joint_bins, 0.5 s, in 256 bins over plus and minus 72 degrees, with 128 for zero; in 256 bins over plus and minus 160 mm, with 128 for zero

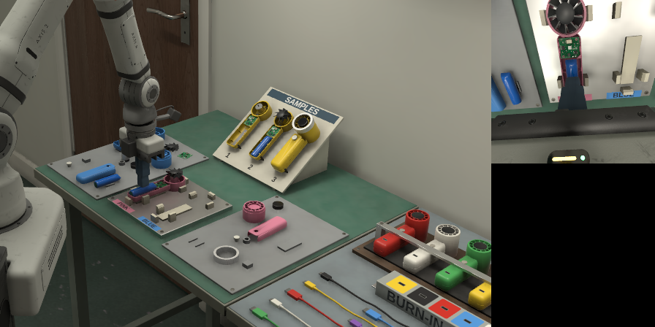R joints 34 40 122 -1 18 16, 422 -243 53, 0 -1 -100, -75 -66 0, 0. Torso joints 550. Base. Camera -1230 -451 942, 89 -1 -45, 0 -100 2

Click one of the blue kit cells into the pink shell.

128 132 127 128 125 128 0 128 128 128 128
